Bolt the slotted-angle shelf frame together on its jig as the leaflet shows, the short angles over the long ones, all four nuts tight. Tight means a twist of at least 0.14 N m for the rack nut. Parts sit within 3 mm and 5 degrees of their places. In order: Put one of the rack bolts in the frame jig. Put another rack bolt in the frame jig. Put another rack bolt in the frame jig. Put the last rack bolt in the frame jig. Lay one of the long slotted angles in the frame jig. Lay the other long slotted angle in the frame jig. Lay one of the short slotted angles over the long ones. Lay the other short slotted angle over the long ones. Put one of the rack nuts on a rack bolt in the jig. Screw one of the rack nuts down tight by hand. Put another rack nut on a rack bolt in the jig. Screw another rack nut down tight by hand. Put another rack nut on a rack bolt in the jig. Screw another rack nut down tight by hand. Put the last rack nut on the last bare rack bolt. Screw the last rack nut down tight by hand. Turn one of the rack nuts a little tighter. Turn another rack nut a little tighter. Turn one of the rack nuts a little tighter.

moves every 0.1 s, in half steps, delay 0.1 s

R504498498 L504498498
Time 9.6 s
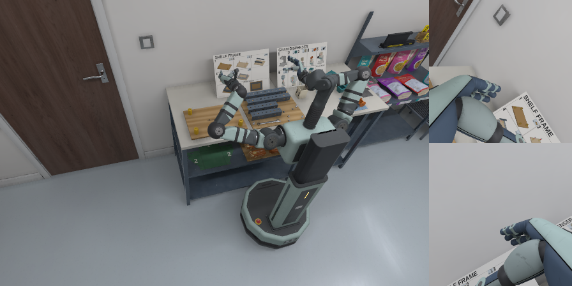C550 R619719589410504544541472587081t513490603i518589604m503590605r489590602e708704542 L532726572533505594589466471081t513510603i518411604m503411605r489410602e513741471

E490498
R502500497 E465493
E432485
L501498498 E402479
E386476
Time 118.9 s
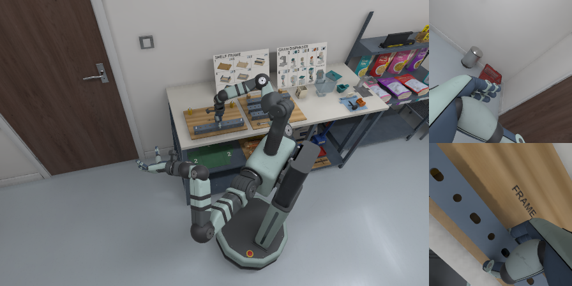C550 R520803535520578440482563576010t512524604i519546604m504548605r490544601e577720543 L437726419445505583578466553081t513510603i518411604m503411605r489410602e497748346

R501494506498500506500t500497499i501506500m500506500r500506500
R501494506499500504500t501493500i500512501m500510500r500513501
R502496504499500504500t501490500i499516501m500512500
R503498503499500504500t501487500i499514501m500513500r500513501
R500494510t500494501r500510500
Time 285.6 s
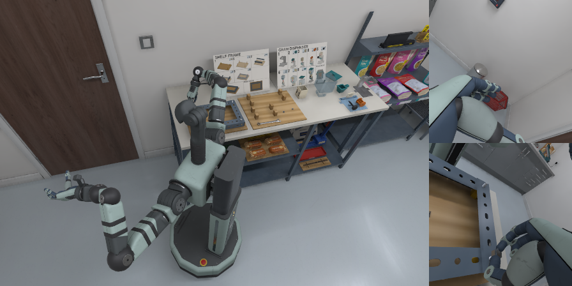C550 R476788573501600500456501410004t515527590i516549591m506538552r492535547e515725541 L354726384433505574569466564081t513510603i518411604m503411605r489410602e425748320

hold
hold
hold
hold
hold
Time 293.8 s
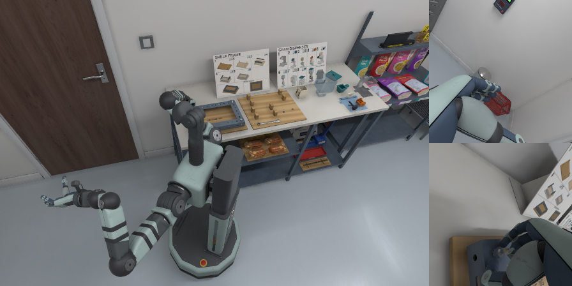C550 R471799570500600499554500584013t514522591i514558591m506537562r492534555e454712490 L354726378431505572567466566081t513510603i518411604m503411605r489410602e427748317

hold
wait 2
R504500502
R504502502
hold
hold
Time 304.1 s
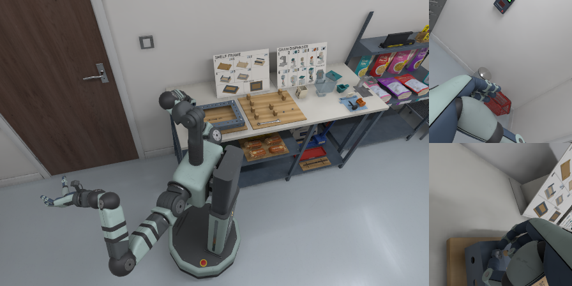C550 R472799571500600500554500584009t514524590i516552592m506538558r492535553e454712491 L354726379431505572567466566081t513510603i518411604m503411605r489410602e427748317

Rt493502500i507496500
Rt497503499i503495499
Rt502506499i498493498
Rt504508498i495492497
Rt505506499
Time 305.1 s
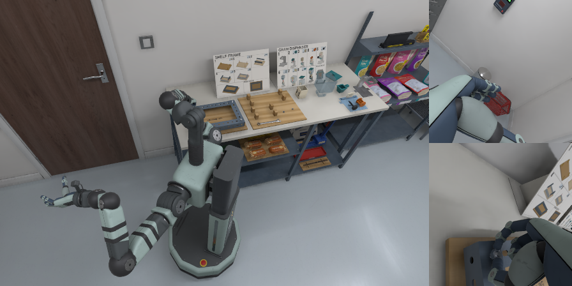C550 R473799571500600500554500584002t511528591i520547592m506538558r492535553e454712491 L354726378431505572567466566081t513510603i518411604m503411605r489410602e427748317

Ri497494497
Rt505505497i499494497
hold
Rt501499500i499500500
Rt501498499i499503499
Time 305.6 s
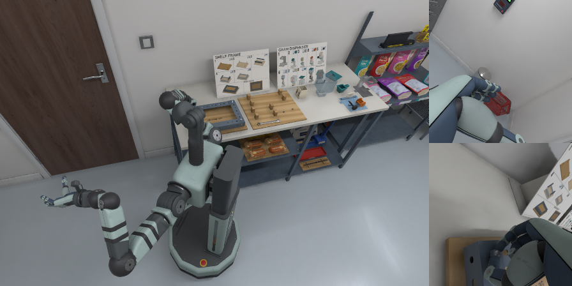C550 R473799571500600500554500584004t515527590i516548592m506538558r492535553e454712491 L354726378431505572567466566081t513510603i518411604m503411605r489410602e427748317

Rt501497499i499505499
Rt499498500i501504500
Rt495499500i505501500
Rt491501500i507498500
Rt491502500i508497500
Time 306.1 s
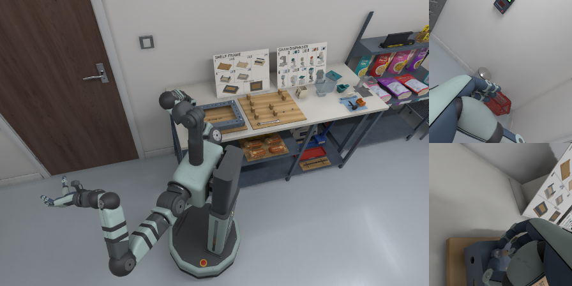C550 R472799571500600500554500584009t513524590i518552592m506538558r492535553e454712491 L354726378431505572567466566081t513510603i518411604m503411605r489410602e427748317

Rt495503500i504496499
Rt500505500i500494499
Rt504507499i496492498
Rt505508499i495492498
Rt505505499i496494498
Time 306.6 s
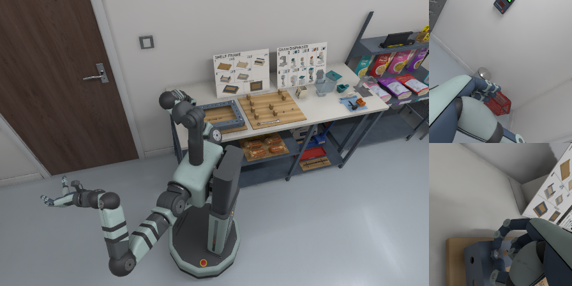C550 R473799571500600500554500584001t507528590i522546592m506538558r492535553e454712491 L354726378431505572567466566081t513510603i518411604m503411605r489410602e427748317

hold
Rt506505497i497495496
Rt506505497
Rt506505497i496495496
Rt506506497
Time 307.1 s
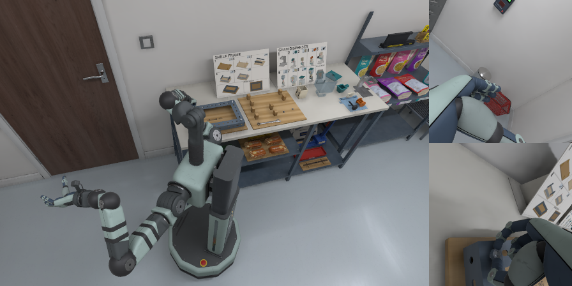C550 R473799571500600500554500584003t511527591i520548592m506538558r492535553e454712491 L354726378431505572567466566081t513510603i518411604m503411605r489410602e427748317

Rt505506497i497494497
Rt504506497
hold
Rt501499499i499502499
Rt501497499i499504499
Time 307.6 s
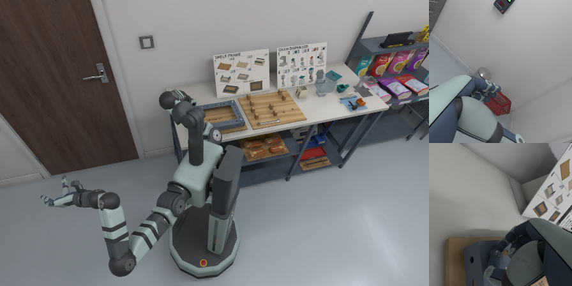C550 R473799571500600500554500584004t515527590i515548592m506538558r492535553e454712491 L354726378431505572567466566081t513510603i518411604m503411605r489410602e427748317

Rt500497500i500504500
Rt496498500i503503500
Rt493500500i507500500
Rt491501500i509498499
Rt493502500i506496499
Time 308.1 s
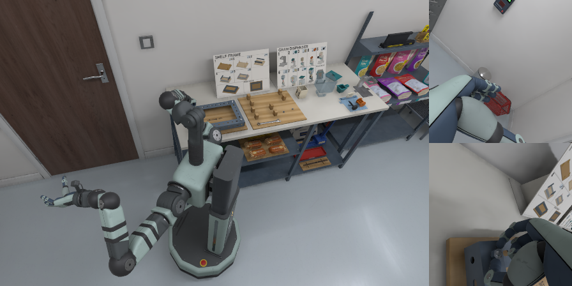C550 R472799571500600500554500584008t509524589i521552592m506538558r492535553e454712491 L354726378431505572567466566081t513510603i518411604m503411605r489410602e427748317

Rt497504500i501495499
Rt503507499i497493498
Rt505508498i495492498
Rt505505499
Rt505505499
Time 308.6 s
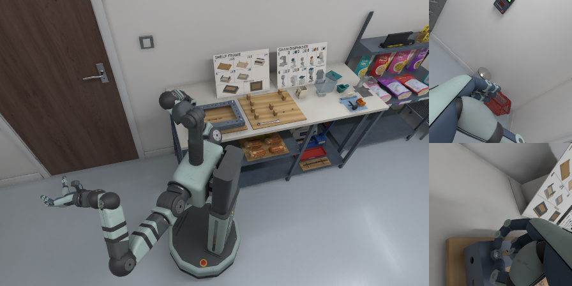C550 R473799571500600500554500584001t507528590i522547591m506538558r492535553e454712491 L354726378431505572567466566081t513510603i518411604m503411605r489410602e427748317

Rt506505498
Ri497494497
Rt506505497
Rt506505497i496494496
Rt507506497
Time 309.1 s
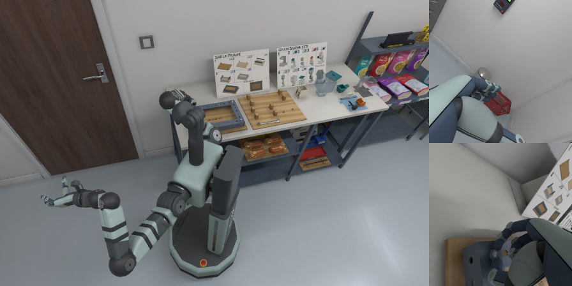C550 R473799571500600500554500584004t511527591i519548592m506538558r492535553e454712491 L354726378431505572567466566081t513510603i518411604m503411605r489410602e427748317

hold
Ri500494497
Rt501500499i499501499
Rt501498499i499504499
Rt500497499i499505499
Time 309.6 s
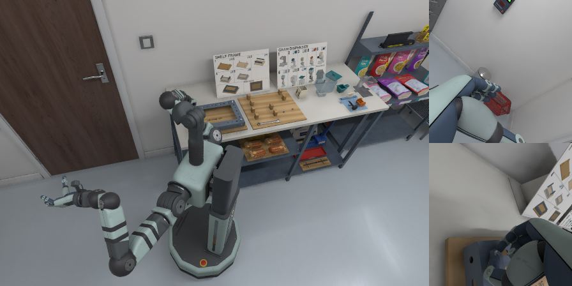C550 R473799571500600500554500584004t515526590i515549592m506538558r492535553e454712491 L354726378431505572567466566081t513510603i518411604m503411605r489410602e427748317

Rt498498500i502503500
Rt494499500i505501500
Rt491501500i508498500
Rt492502500i508497500
Rt496503500i504495500
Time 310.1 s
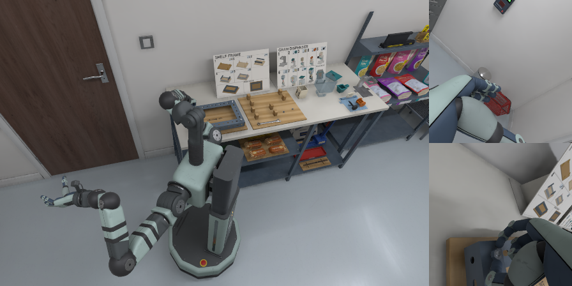C550 R472799571500600500554500584007t507525589i522551591m506538558r492535553e454712491 L354726378431505572567466566081t513510603i518411604m503411605r489410602e427748317

Rt501505500i499493499
Rt504508499i495492498
Rt505506499i495493498
Rt505505499
hold
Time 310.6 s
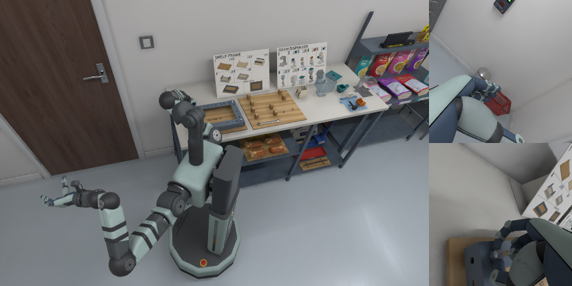C550 R472799571500600500554500584002t508528590i521547593m506538558r492535553e454712491 L354726378431505572567466566081t513510603i518411604m503411605r489410602e427748317

Rt505505497i497495496
Rt506505497
Rt506505497i497495496
R501502502t506505498i497495497
Rt506505497
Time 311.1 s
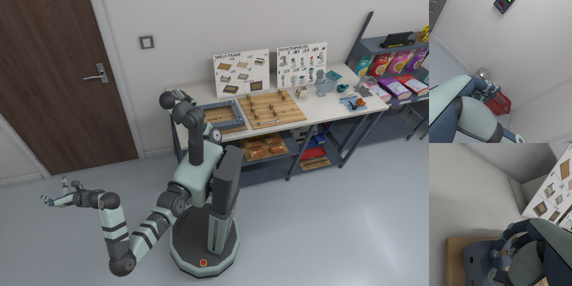C550 R473799571500600500554500584003t511527590i518547592m506538558r492535553e454712491 L354726378431505572567466566081t513510603i518411604m503411605r489410602e427748317

hold
Rt503500500i499500500
Rt503499500i500503500
Rt503497500i500505500
Rt501497499i501504499
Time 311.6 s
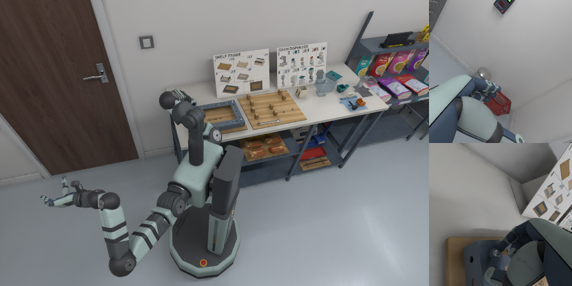C550 R473799571500600500554500584005t514526590i515550592m506538558r492535553e454712491 L354726378431505572567466566081t513510603i518411604m503411605r489410602e427748317

Rt496499500i504502500
Rt492501500i507499500
Rt491502500i508497500
Rt494503500i505496500
Rt499504500i501494499
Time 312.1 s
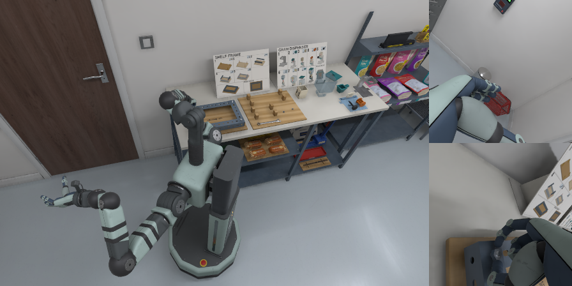C550 R473800571500600500554500584006t506525590i524550592m506538558r492535553e454712491 L354726378431505572567466566081t513510603i518411604m503411605r489410602e427748317

Rt503507499i496492498
Rt505508498i495492497
Rt505505499
hold
Rt506504498i497495497
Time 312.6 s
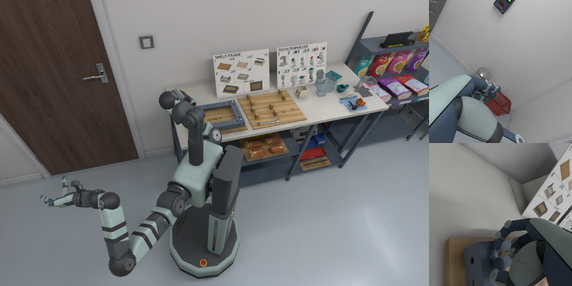C550 R473799571500600500554500584001t508528591i521546592m506538558r492535553e454712491 L354726378431505572567466566081t513510603i518411604m503411605r489410602e427748317

hold
Rt506505497i496495497
Rt506505497
Ri497495497
Rt505506497
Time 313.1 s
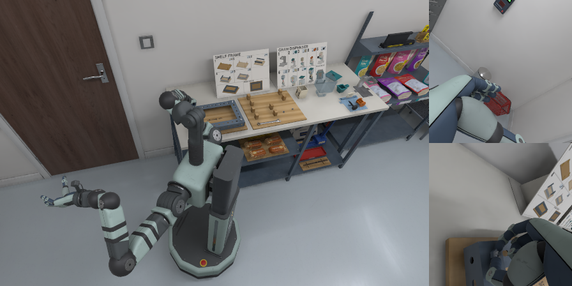C550 R473799571500600500554500584003t513527590i517548592m506538558r492535553e454712491 L354726378431505572567466566081t513510603i518411604m503411605r489410602e427748317

hold
Rt501499499i499502499
Rt501498499i499505499
Rt500497500
Rt497498500i502503500
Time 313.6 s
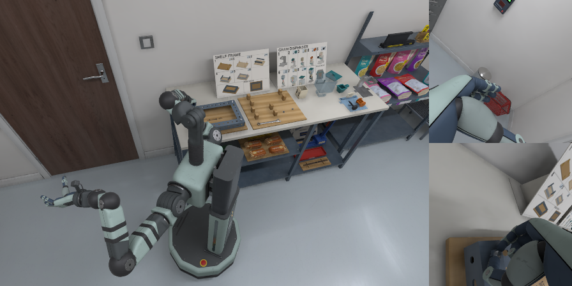C550 R473800571500600500554500584006t515525589i515551591m506538558r492535553e454712491 L354726378431505572567466566081t513510603i518411604m503411605r489410602e427748317

Rt493500500i506500500
Rt491502500i509498500
Rt493503500i507496500
Rt497503500i503495500
Rt502506499i498493498
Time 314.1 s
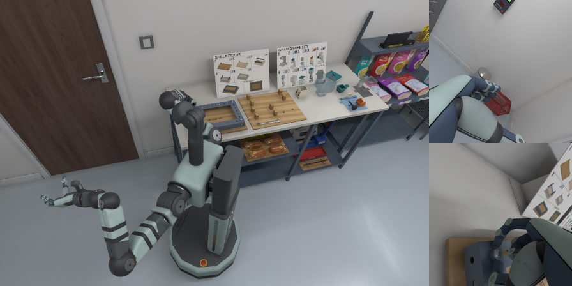C550 R473800571500600500554500584005t506526590i524550592m506538558r492535553e454712491 L354726378431505572567466566081t513510603i518411604m503411605r489410602e427748317

Rt504508498i495492497
Rt506506499
hold
hold
Rt505505498i497494497
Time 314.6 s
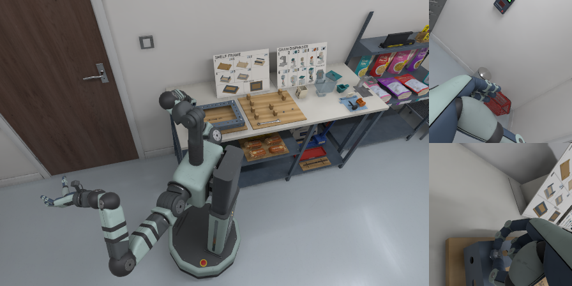C550 R473799571500600500554500584002t509528591i521547592m506538558r492535553e454712491 L354726378431505572567466566081t513510603i518411604m503411605r489410602e427748317

Rt505505497i496494497
Rt506505497
Ri497494497
Rt505506497
Ri499494497
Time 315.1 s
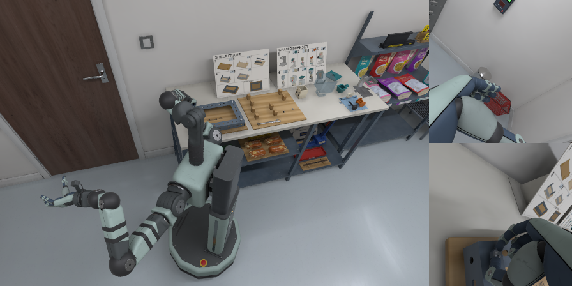C550 R473799571500600500554500584003t513527590i517548592m506538558r492535553e454712491 L354726378431505572567466566081t513510603i518411604m503411605r489410602e427748317

Rt501499499i498501499
Rt501498499i498503499
Rt501497499i499505499
Rt499498500i501504500
Rt495499500i505502500
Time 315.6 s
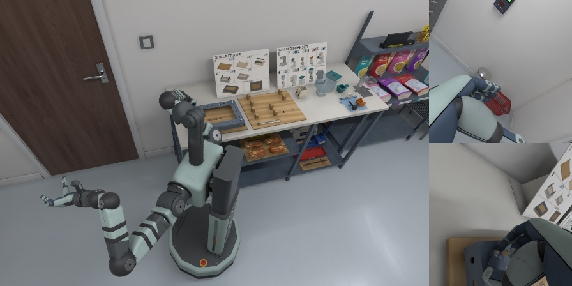C550 R472800571500600500554500584008t515524589i515551591m506538558r492535553e454712491 L354726378431505572567466566081t513510603i518411604m503411605r489410602e427748317

R503500500t492501501i508498500
Rt491502501i508497500
Rt495503500i504496499
Rt500505499i499494499
Rt504507498i496492498
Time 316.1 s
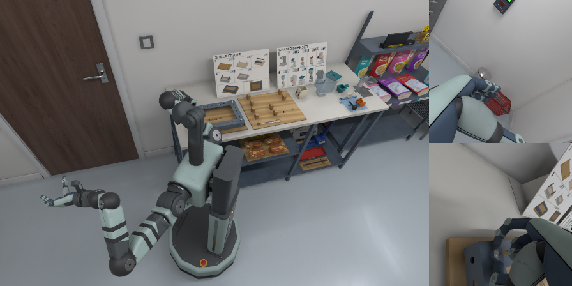C550 R473800571500600500554500584004t506527590i523548591m506538558r492535553e454712491 L354726378431505572567466566081t513510603i518411604m503411605r489410602e427748317

Rt505508498i496492498
Rt505505499
Rt506505498i497495497
Ri496495497
Rt506505497
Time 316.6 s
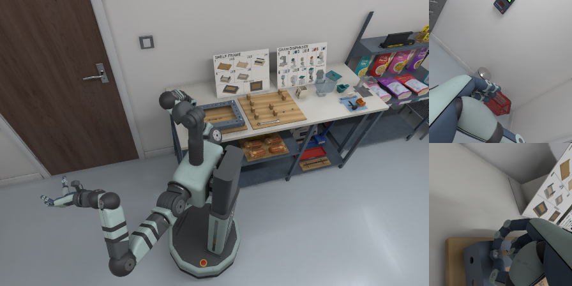C550 R473799571500600500554500584002t508528590i522547592m506538558r492535553e454712491 L354726378431505572567466566081t513510603i518411604m503411605r489410602e427748317

Rt506505497i496495496
Rt506506497
Rt506506497i497494496
hold
hold
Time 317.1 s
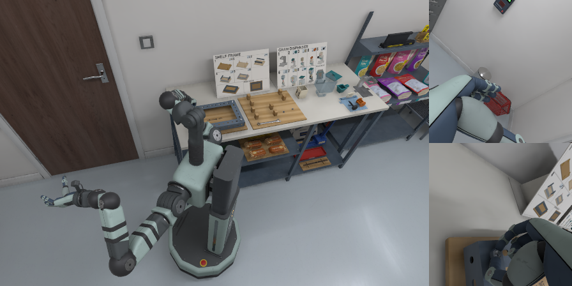C550 R473800571500600500554500584004t514527590i516548592m506538558r492535553e454712491 L354726378431505572567466566081t513510603i518411604m503411605r489410602e427748317

Rt501499500i499502500
Rt501497500i500505500
Rt500497500
Rt497498500i504503500
Rt493500500i507499500
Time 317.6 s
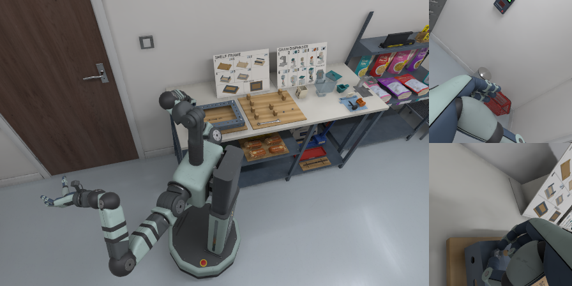C550 R472800571500600500554500584009t515524590i515552592m506538558r492535553e454712491 L354726378431505572567466566081t513510603i518411604m503411605r489410602e427748317

Rt490502500i508497500
Rt493503500i506496500
Rt498504500i501495499
Rt503507499i497493498
Rt505508498i495492497
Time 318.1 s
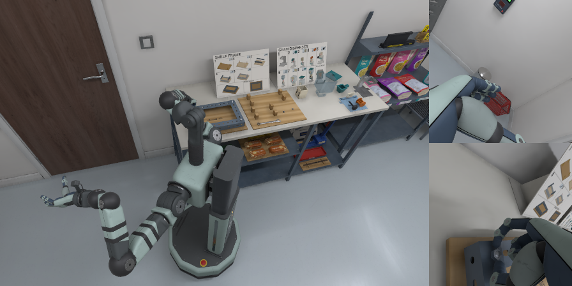C550 R473800571500600500554500584002t507528590i523547591m506538558r492535553e454712491 L354726378431505572567466566081t513510603i518411604m503411605r489410602e427748317

Rt505506498
Rt505505498
Rt506505498
Ri497495497
Rt506505497i496495496
Rt506505497
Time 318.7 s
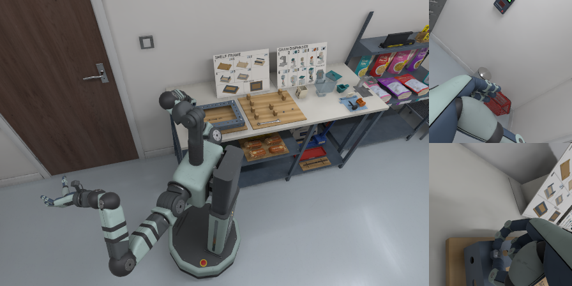C550 R473799571500600500554500584002t509528590i521547592m506538558r492535553e454712491 L354726378431505572567466566081t513510603i518411604m503411605r489410602e427748317

Rt506505497i496494497
Rt506506497
Ri499495497
Rt503499500i500501500
Rt502498499i499504499
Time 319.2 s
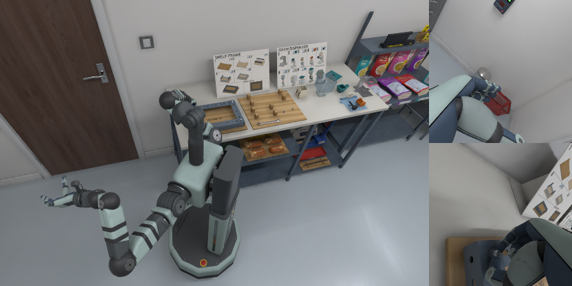C550 R473799571500600500554500584004t513527590i515548592m506538558r492535553e454712491 L354726378431505572567466566081t513510603i518411604m503411605r489410602e427748317

Rt502497500i500505500
Rt499498500i502503500
Rt494499500i505501500
Rt491501500i508498500
Rt491502500i507497500
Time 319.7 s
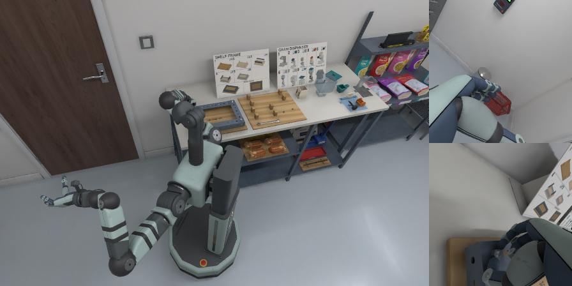C550 R472800571500600500554500584009t513524590i517552592m506538558r492535553e454712491 L354726379431505572567466566081t513510603i518411604m503411605r489410602e427748317

Rt496503500i504496499
Rt501506499i499494498
Rt505508498i496492497
Rt506506499i496493498
hold
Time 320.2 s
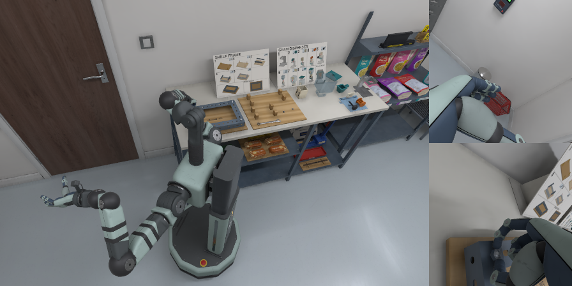C550 R473800571500600500554500584000t507529590i522546591m506538558r492535553e454712491 L354726378431505572567466566081t513510603i518411604m503411605r489410602e427748317

Ri496495498
Rt505504498
Rt505505497i496495497
Rt506505497
Ri498495497
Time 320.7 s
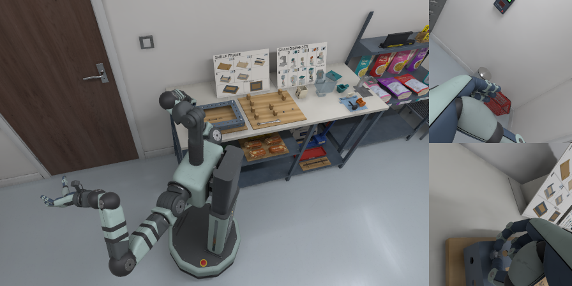C550 R473799571500600500554500584002t510527591i519547592m506538558r492535553e454712491 L354726378431505572567466566081t513510603i518411604m503411605r489410602e427748317

Rt505506497i498495497
Rt504506497
Rt502499500i498500500
Ri499503499
Rt501497500i499505500
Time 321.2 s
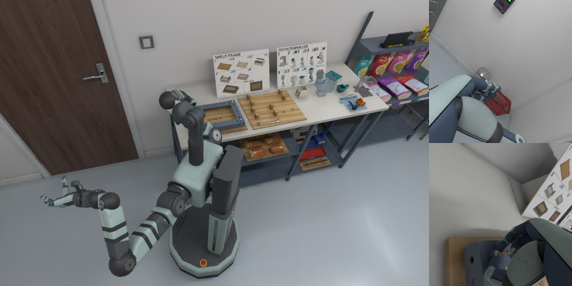C550 R473799571500600500554500584004t515526590i515548592m506538558r492535553e454712491 L354726378431505572567466566081t513510603i518411604m503411605r489410602e427748317

Rt500498499i501504499
Rt496498500i504502500
Rt492500500i507499500
Rt491502500i508497500
R503500500t494503500i505496500
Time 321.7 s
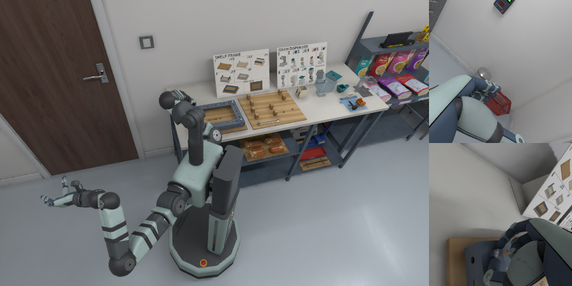C550 R472800571500600500554500584009t512524590i519552592m506538558r492535553e454712491 L354726378431505572567466566081t513510603i518411604m503411605r489410602e427748317

Rt499505500i501494499
Rt504507499i497492498
Rt505508498i495492497
Rt505505499
hold
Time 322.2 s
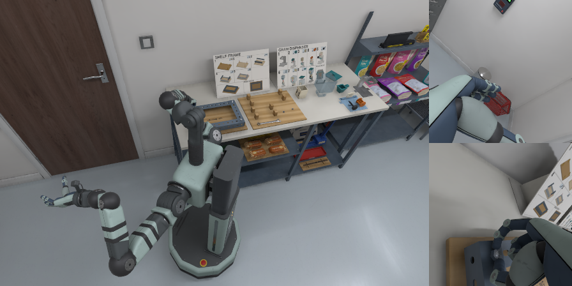C550 R473800571500600500554500584001t507529590i522546592m506538558r492535553e454712491 L354726378431505572567466566081t513510603i518411604m503411605r489410602e427748317

Rt506504498i497494497
hold
Rt506505497i497494496
hold
Rt505506497i497494497
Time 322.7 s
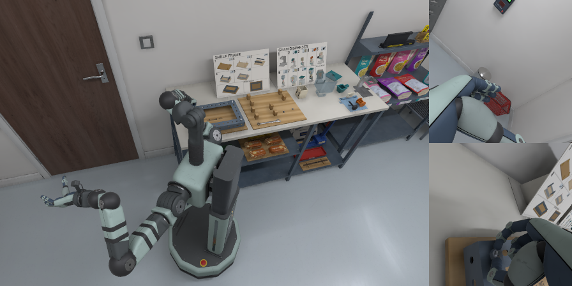C550 R473799571500600500554500584003t511527591i520547592m506538558r492535553e454712491 L354726378431505572567466566081t513510603i518411604m503411605r489410602e427748317

hold
Rt504506497
Rt502499499i499501499
Rt501497499i498504499
Ri499505499
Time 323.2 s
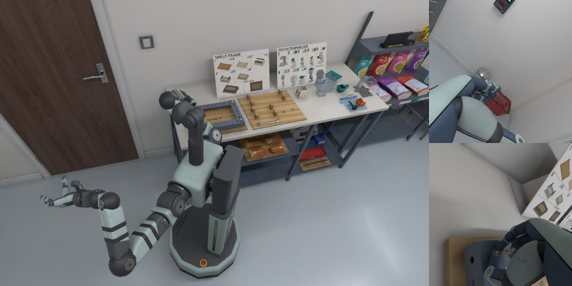C550 R473800571500600500554500584004t515526590i516549592m506538558r492535553e454712491 L354726378431505572567466566081t513510603i518411604m503411605r489410602e427748317

Rt497498500i502503499
Rt493500501i506500500
Rt491501500i509498500
Rt493502500i507496500
Rt497503499i503495499
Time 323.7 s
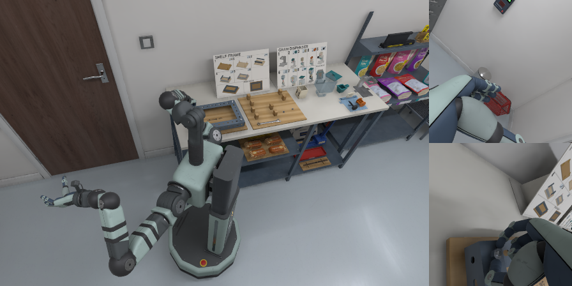C550 R472800571500600500554500584008t510524590i520552592m506538558r492535553e454712491 L354726378431505572567466566081t513510603i518411604m503411605r489410602e427748317

Rt502506499i498493498
Rt504508499i495492498
Rt505506499
Rt505505499
Rt506505498
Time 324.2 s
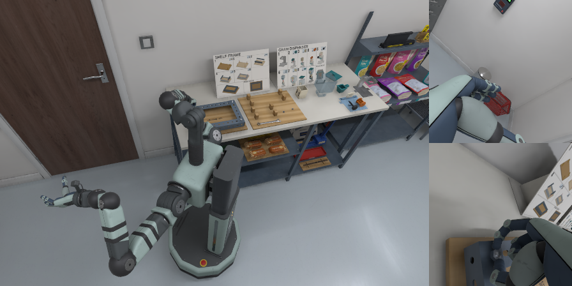C550 R473799571500600500554500584001t507528590i522547592m506538558r492535553e454712491 L354726378431505572567466566081t513510603i518411604m503411605r489410602e427748317

Ri496495496
Rt506505497
Rt506505497i496495496
hold
Rt505506497i498494497
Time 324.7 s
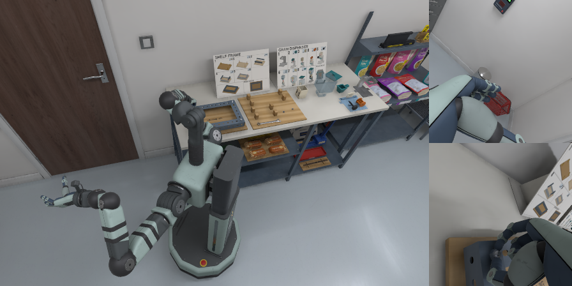C550 R473799571500600500554500584004t512527591i518548592m506538558r492535553e454712491 L354726378431505572567466566081t513510603i518411604m503411605r489410602e427748317

hold
Rt502499500i499500500
Rt501498500i499503500
Rt500497500i499505500
Rt498498499i501504499
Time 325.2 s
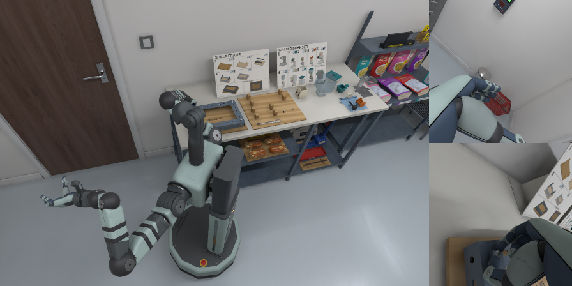C550 R473800571500600500554500584005t515526590i515549592m506538558r492535553e454712491 L354726378431505572567466566081t513510603i518411604m503411605r489410602e427748317

Rt495499500i505501500
Rt492501500i508498500
Rt492502500i508497500
Rt495503500i504496499
Rt500505499i500494498
